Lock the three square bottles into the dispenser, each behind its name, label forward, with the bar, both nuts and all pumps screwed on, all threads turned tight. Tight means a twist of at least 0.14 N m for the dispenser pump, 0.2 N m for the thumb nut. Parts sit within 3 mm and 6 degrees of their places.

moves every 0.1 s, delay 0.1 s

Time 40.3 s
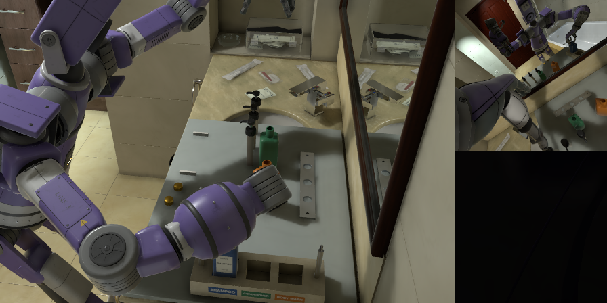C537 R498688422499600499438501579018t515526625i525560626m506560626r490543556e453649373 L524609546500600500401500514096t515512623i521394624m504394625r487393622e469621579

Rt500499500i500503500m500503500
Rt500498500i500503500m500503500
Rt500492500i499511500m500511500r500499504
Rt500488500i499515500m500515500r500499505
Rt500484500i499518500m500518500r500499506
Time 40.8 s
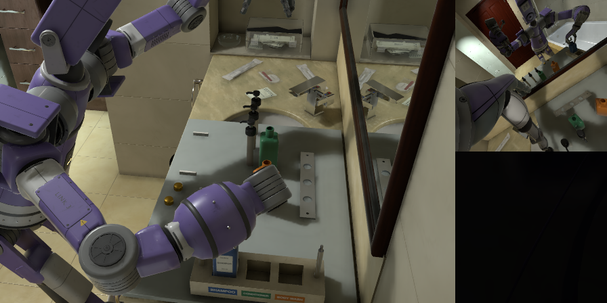C537 R498688422499600499438501578036t515519625i524570626m507571626r490542559e453649373 L524609546500600500401500514096t515512623i521394624m504394625r487393622e469621579

Rt500490500r500499505
Rt500496500r500499505
Rt500501500
hold
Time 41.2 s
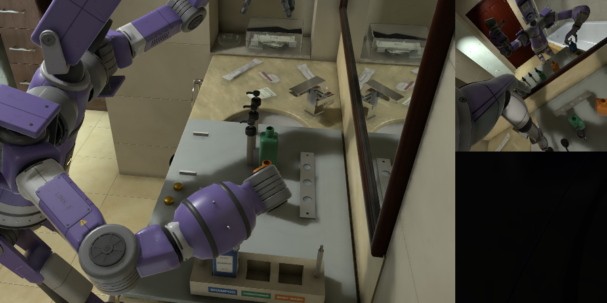C537 R498688422499600499438501579056t515511625i524582626m507582626r490541565e453649373 L524609546500600500401500514096t515512623i521394624m504394625r487393622e469621579

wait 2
R500499500
R500494500
R500484500
R501478504501501500500
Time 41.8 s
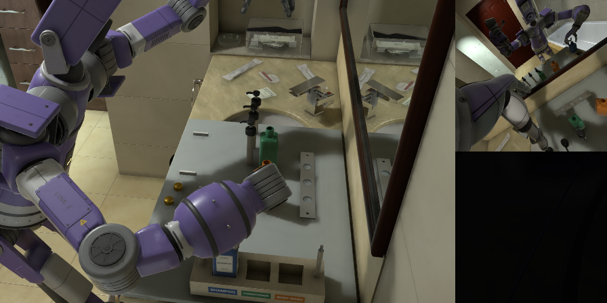C537 R498685422499600499438501579056t515511625i524582626m507583626r490541566e454648373 L524609546500600500401500514096t515512623i521394624m504394625r487393622e469621579

R503477510501503500500
R506482515500508500500e507490504
R508488517500513500500
R508494518500517500500
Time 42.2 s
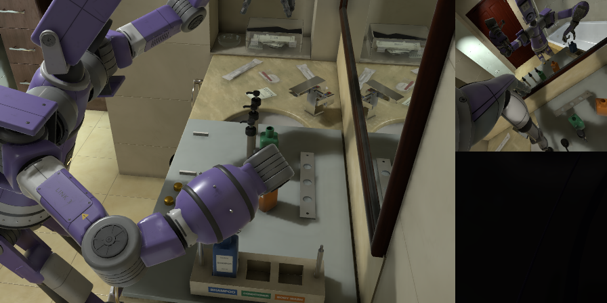C537 R500677428499600499447500585056t515511625i524582626m507583626r490541566e456645374 L524609546500600500401500514096t515512623i521394624m504394625r487393622e469621579

R508497520500519500500
R509498521501519500500
R509499522501518500500
R509501522500518500500
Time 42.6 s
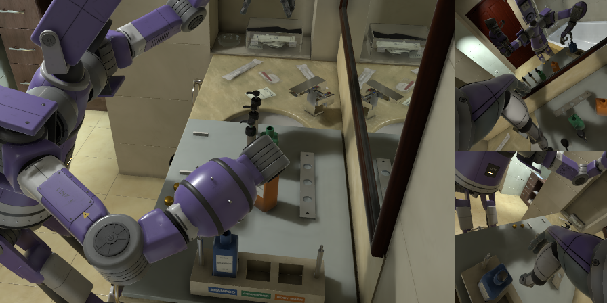C537 R504676437499600500472500596056t515511625i524582626m507583626r490541566e456645375 L524609546500600500401500514096t515512623i521394624m504394625r487393622e469621579

R510502523500518500500
R510502524500518499500e502500502
R510502524500518499500e503497502
R510501524501519499500
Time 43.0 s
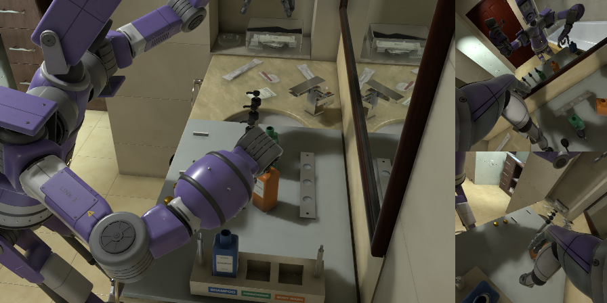C537 R508677447499600499499501600056t515511625i524582626m507583626r490541566e458645377 L524609546500600500401500514096t515512623i521394624m504394625r487393622e469621578

R510501523501519499500
R509502523500518500500
R509502523500518500500
R510501524501518499500
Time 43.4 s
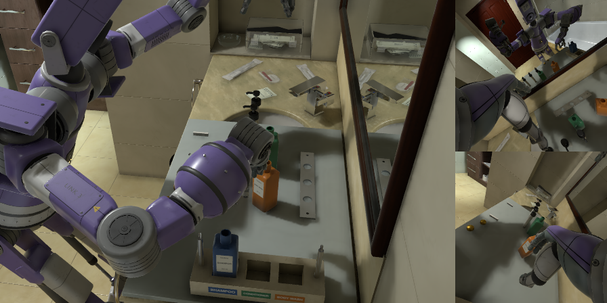C537 R512678457499600500526501597056t515511625i524582626m507583626r490541566e461645380 L524609546500600500401500514096t515512623i521394624m504394625r487393622e469621578

R510501524501519499500
R510502524500518500500
R510502523500518500500
R510502523500519499500
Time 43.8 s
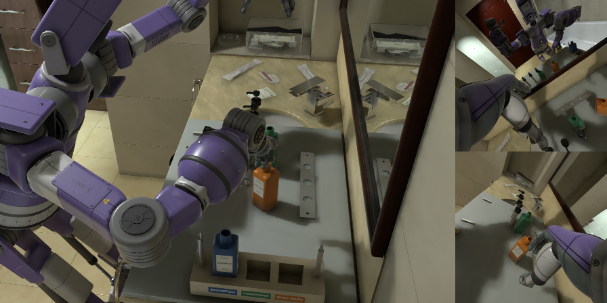C537 R517678467499600500551500586056t515511625i524582626m507583626r490541566e465644386 L524609546500600500401500514096t515512623i521394624m504394625r487393622e469621578

R509502523500519499500e511495517
R510502524500518499500e512494519
R510501524500518499500
R510502524500519500500
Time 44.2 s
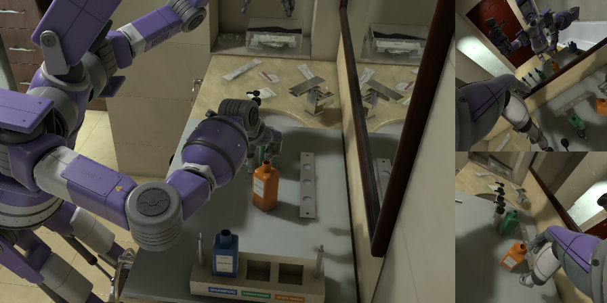C537 R521679477500600500572500569056t515511625i524582626m507583626r490541566e470642394 L524609546500600500401500514096t515512623i521394624m504394625r487393622e469621578

R510501523500519500500
R509502521500517500500
R507501517500513499500
R504501511500509499500
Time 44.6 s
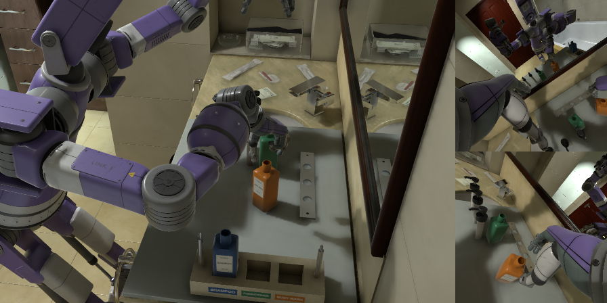C537 R525680486500600500587500549056t515511625i524582626m507583626r490541566e475642405 L524609546500600500401500514096t515512623i521394624m504394625r487393622e469621578

R502501505
R501500502500501500500
hold
R500500500
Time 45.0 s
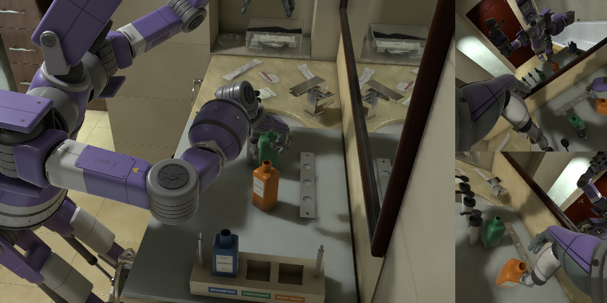C537 R525680487500600500589500546056t515511625i524582626m507583626r490541566e475642407 L524609546500600500401500514096t515512623i521394624m504394625r487393622e469621578

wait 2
R500506500t500505500i500496500m500495500
R500513500
R499519500t500505500i500495500m500494500
R499522500t500504500i500494500m500494500
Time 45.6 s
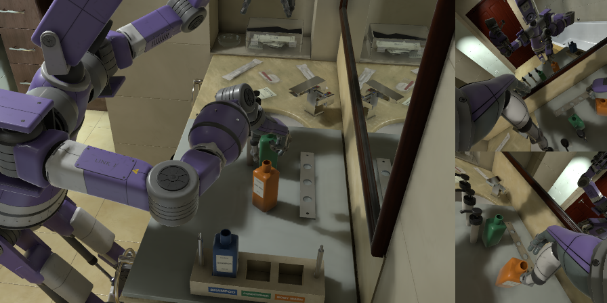C537 R525683487500600500589500546048t515515625i524579626m506578626r490541566e475644406 L524609546500600500401500514096t515512623i521394624m504394625r487393622e469621578

R500519499t500504500i500494500m500494500
R500513499t500504500i500493500m500494500
R500506500t500505500i500492500m500494500
Rt500505500i500492500m500494500
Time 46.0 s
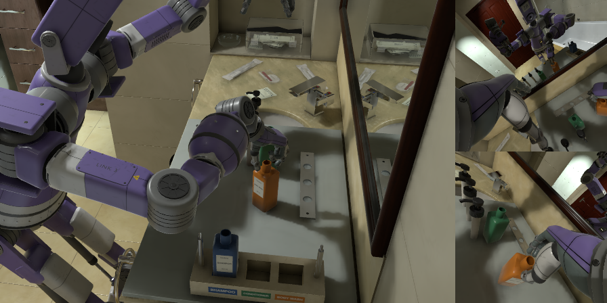C537 R525690487500600500589500546036t515520625i524571626m506571626r490541566e474648406 L524609546500600500401500514096t515512623i521394624m504394625r487393622e469621578

Rt500505500i500492500m500494500
Rt500505499i500492499m500494499
Rt500505499i500492499m500494499
Rt500505500i500493500m500494500
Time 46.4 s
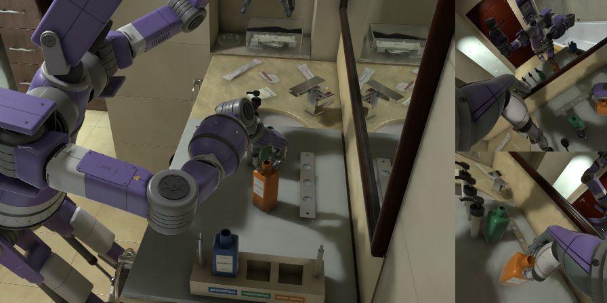C537 R525690487500600500589500546021t515526624i524561626m506564625r490541566e474648406 L524609546500600500401500514096t515512623i521394624m504394625r487393622e469621578

Rt500499500i500499500
Rt500499500m500495500
R500501500t500503500i499496499m500499500
Rt501511498i499493498m500498498r500500499
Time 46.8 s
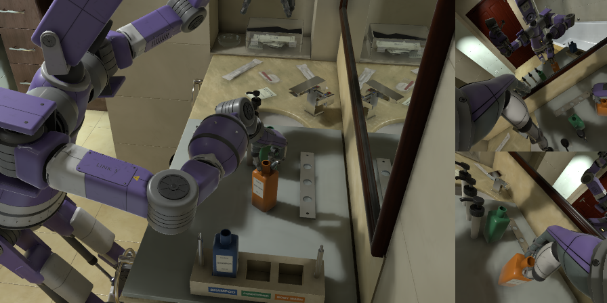C537 R525690487500600500589500546019t515525625i524559626m506558626r490541566e474648406 L524609546500600500401500514096t515512623i521394624m504394625r487393622e469621578

Rt501517496i499491497m500496497r500500497
Rt501515496
R500494500t501515496i498491497m499495498r500500497e501493499
R500484499m499494498r500500497
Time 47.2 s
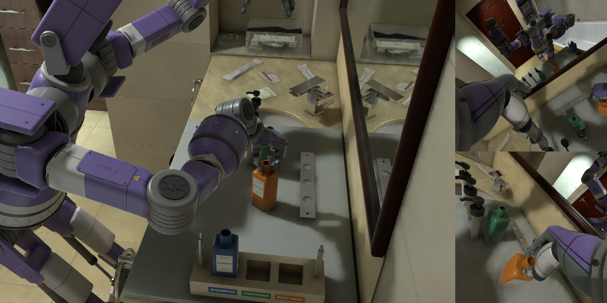C537 R525690487500600500589500546016t515527624i525558626m507559625r490541563e474647406 L524609546500600500401500514096t515512623i521394624m504394625r487393622e469621578

R501471495t502515496
R501461487i498490497r500500497
R502460476500496499500r500501497
R502469465501490497500
